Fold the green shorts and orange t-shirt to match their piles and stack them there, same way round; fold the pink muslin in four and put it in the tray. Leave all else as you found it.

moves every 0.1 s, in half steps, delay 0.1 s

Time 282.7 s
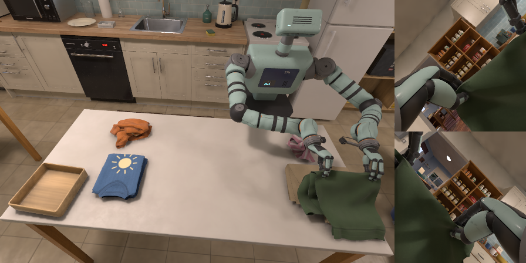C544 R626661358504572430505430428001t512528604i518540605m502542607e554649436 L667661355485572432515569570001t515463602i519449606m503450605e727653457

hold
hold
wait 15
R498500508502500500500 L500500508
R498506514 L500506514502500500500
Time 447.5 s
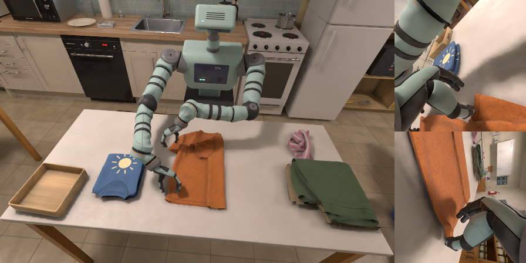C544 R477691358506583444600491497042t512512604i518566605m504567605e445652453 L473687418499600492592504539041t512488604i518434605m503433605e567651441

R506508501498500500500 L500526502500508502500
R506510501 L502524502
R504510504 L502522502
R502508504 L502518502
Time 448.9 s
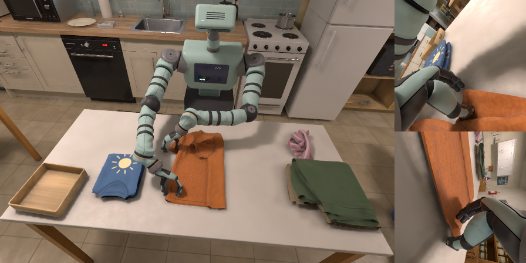C544 R479695357506582443600491497029t512521603i517561605m504563605e449652453 L473695418499600493594504535037t512485604i518436605m503435605e568656443

R504498504t503522492i500483495m500489498 L506500503t501497500i500504500m500505500
R504496504t502514494i500488496m500491498 L506500503t501495500i500503500m500503500
R504496504t501509497i499490497m500494499 L506500503t502485496i500510497m500506498
R506496503t500507498i499491498m500496500 L506498503t503473490i499519494m500510497
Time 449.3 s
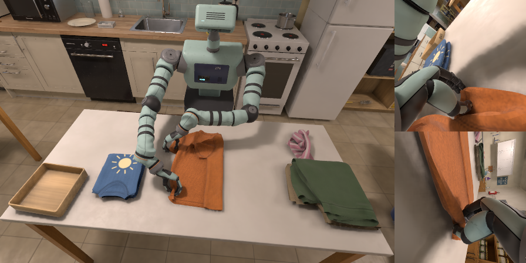C544 R479695357506582443600491497001t515538599i518550603m504552602e449652452 L474695419499600493594504535024t513477603i518442605m504440605e569656443

R508496503t500506498 L506498503t504472488i499520493m500511497
R508496503t501508497i500489497m500496500 L506498503t502481491i500514495m500509498
R507498505t501510496i500489496m500495499 L506496503t502483492i500514495m500507499
R507498505t501513495i500487495m500494498 L506496503t503483491i500516494m500506499
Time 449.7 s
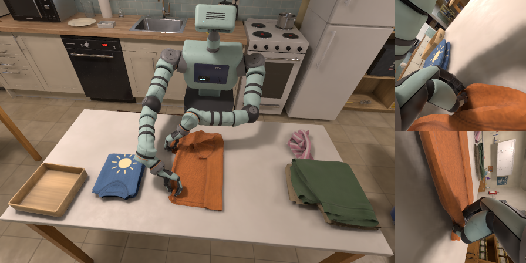C544 R480695357506582443600491497000t514537600i517550604m503550603e450652452 L475695419499600492594504535000t514462599i518451603m503452602e570656443

R507498505t502519490i500482492m500492497 L506496503t503483491i498518493m500505499
R508498503t502520489 L506498503t503483491i497519492m501506498
R508496503t503521489i501480491m501493497 L506498503t503483491m501506498
Rm501493497 L508496503i495517492m501507498
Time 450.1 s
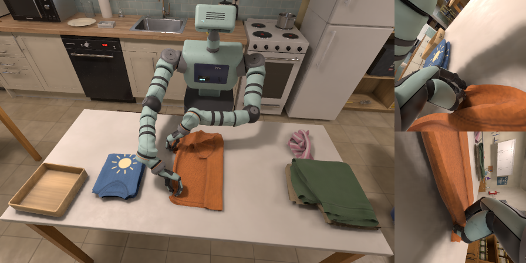C544 R482695357506582444600491497000t512538600i513550604m503548603e450652452 L476695419499600493594504535000t513458599i521454604m504454603e571657443

R507494505 L507496505t504482490i495518491
R507496505t504522488i502479491m501492497 L506496503t504482490i496519491m500508497
Li497520490
Ri501478490m501491496 L502498502t505481489m500509496
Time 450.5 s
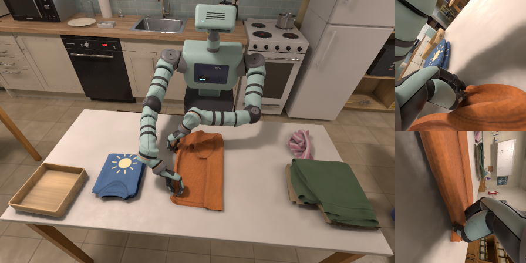C544 R482695357506582443600491497000t514538601i517550605m504548604e450652452 L477695420499600492594504535000t512458599i519453605m504454604e572657442

Rt502523487 Lt505481489i497521490
Ri498478490m500493497
hold
Lt505480488i497521489
Rt502524486i499477489m500493496
R502498504 L498494502500502500500
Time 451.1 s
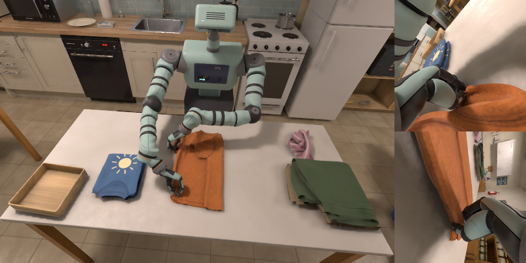C544 R483695357506582443599490497000t515538602i517550605m504545603e450652452 L477695420499600493594504535000t512458600i519453605m503455604e572657443

L494492505500506500500
R500496504 L493490507498510500500
R500492504 L489486511498512500500i497521489
Rm500493497 L487486513500514500500
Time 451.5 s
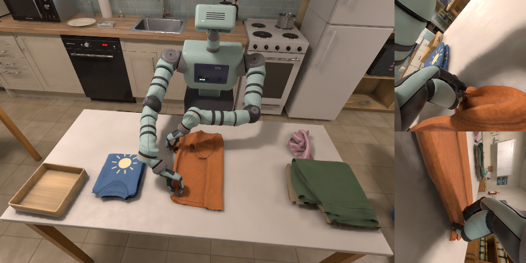C544 R482694357506582443600491497000t515538602i517550605m504545603e450652452 L475694421498600492596504529000t512458600i519453605m503455604e571656442

R503490506 L485486513500516500500
R503488506t502525486 L483488514500516502500
R500488504m501493496 L483490516500516502500
R498490504 L483490516500516500500
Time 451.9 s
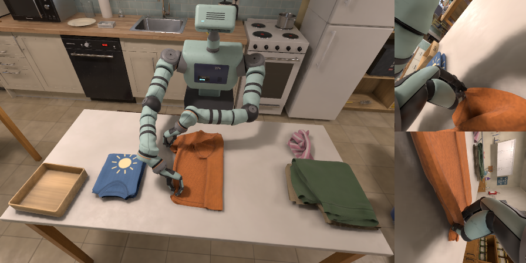C544 R482693357506582443600491497000t515538602i517550605m504545604e450652452 L471692424497600492598505517000t511458600i518453605m503455604e567654442

R499490506i499476488m500492496 L483492516500518500500
R499490506m500492496 L485494515500516500500
R498490504 L489494515500514500500
Rt502525485 L491494513500512500500
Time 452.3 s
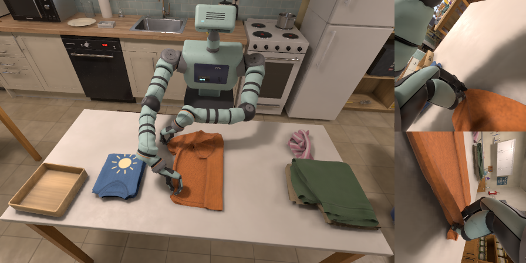C544 R482692357506582443600491497000t515538602i518550606m504544603e449652452 L467691426496600493600504505000t511458600i518453605m503455604e564653443

R501494506 L495496509500508500500m501509495
R501494506 L499498506
hold
hold
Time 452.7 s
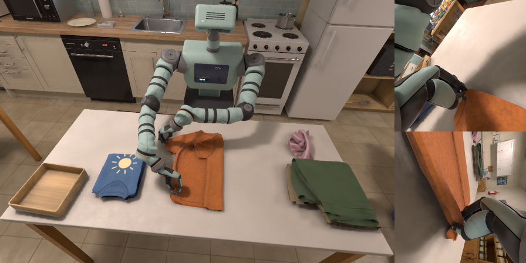C544 R481692357506582443600491497000t515538602i518550606m504544603e448652452 L466691427496600493600504501000t511458600i518454605m504454604e563653443

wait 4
R505496506
hold
hold
hold
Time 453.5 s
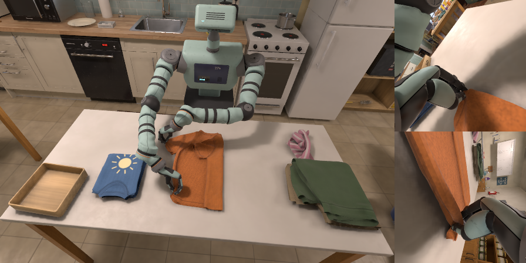C544 R482692357506582443600491497000t515538602i518550606m504544603e448652453 L466691427496600493600504501000t511458600i518454605m505454605e563653443

hold
hold
hold
hold
Li498521489
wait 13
Lt506479488
hold
hold
Lm500511495
Li498522489
Lt506479487
Li498522488
Lt506478487
Lm499511494
hold
Li498522488
Lm502511494
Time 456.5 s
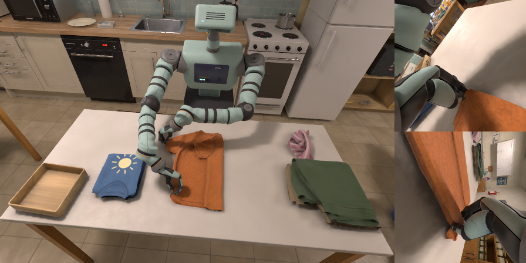C544 R482692357506582443600491497000t515538602i518550606m504544603e448652453 L466691427496600493600504501000t509458601i518455605m501455605e563653443

Lt508478487
hold
L502494502
R502494504 L504488502
R502490504 L508480501498500500500
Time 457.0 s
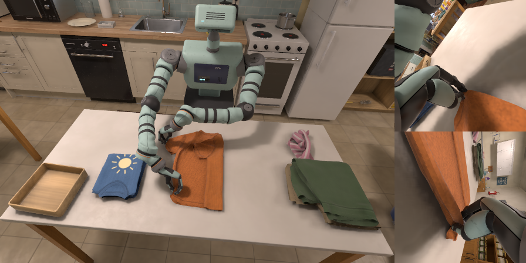C544 R482692357506582443600491497000t515538602i518550606m504544603e449652452 L466690427496600493600504501000t509458601i518456605m501455605e563653443

R505488506 L512472503498498498500
R505488506 L514466503
R507486505 L516464503498498498500
R507486505 L520462502498498498500
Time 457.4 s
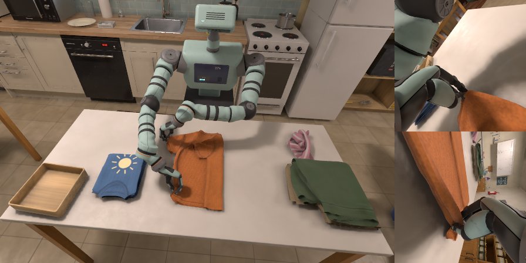C544 R482690357506582443600491497000t515538602i518550606m504544603e448651453 L469684427497600492600503502000t509458601i518456605m501455605e565649441

R507488505 L524464502498498498500
R509488505 L524466502498498498500
R509488505 L524468502498498498500
R509488505 L526472502498498498500
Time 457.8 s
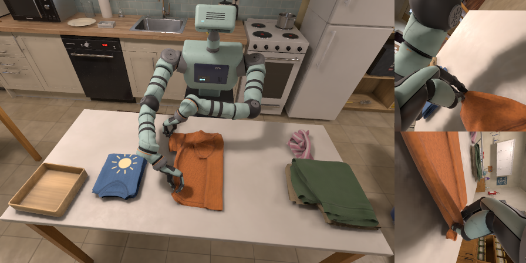C544 R484688357506582443600491497000t515538602i518550606m504544603e447651453 L474677427499599490600502504000t509458601i518456605m501455605e570645439

R510490503 L530472501498500498500
R510490503 L534472501498502498500
R512490503 L536474501
R512492503 L536476501498502500500
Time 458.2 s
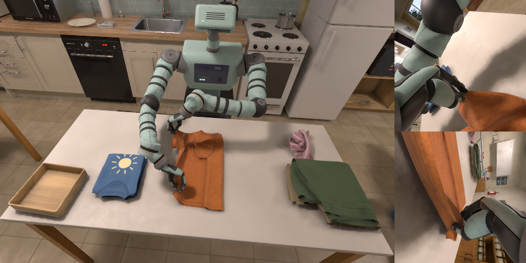C544 R486687357506582443600491497000t515538602i518550606m504544603e448651452 L481672427500599488600501504000t509458601i518456605m501455605e576642437

R514492505 L538478501
R514492505 L540482500498502500500
R512494503 L540486500
R512494503 L538488501498502498500
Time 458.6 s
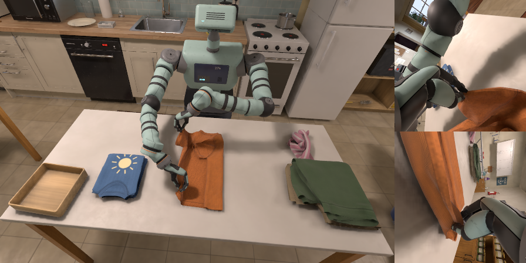C544 R488686357506582443600491497000t515538602i518550606m504544603e449650452 L489668427499599487600502502000t509458601i518456605m501455605e584641436

R512494505 L538492499500504500500
R512496505500502502500 L538498501500504502500
R512498503 L540502500500504502500
R512498503500502502500 L542504500500504502500
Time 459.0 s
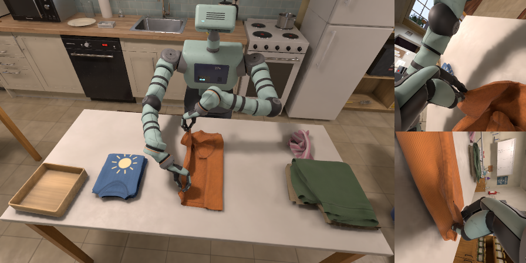C544 R491686357505582444600492496000t515538602i518550606m504544603e451650451 L498668426497599486600503499000t509458601i518456605m501455605e593642437

R512498503 L542506500500504502500
R512498503500502502500 L542506500500504502500
R511498505 L542508500
R511498505500500502500 L540510500500504502500
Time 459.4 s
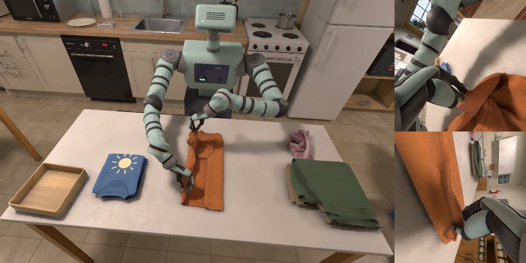C544 R493687357503583444600493495000t515538602i518550606m504544603e452650451 L507670426495599486600504497000t509458601i518456605m501455605e602644439

R510500503 L538510499500504502500
R510500503498502502500 L536512499500504502500
R510500503 L534514499500504502500
R508502503500502502500 L530514501500504504500
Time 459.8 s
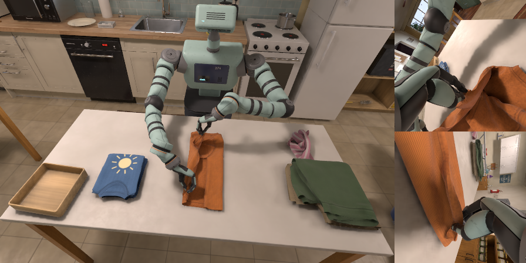C544 R496688356501582443600494494000t515538602i518550606m504544603e453651451 L515673425493599486600506494000t509458601i518456605m501455605e610647443

R509502505500502504500 L528516501500504504500
R511502505498502504500 L528520499500504504500
R508504503498502504500 L526522500500504504500
R508506503500502504500 L524526500501506506500
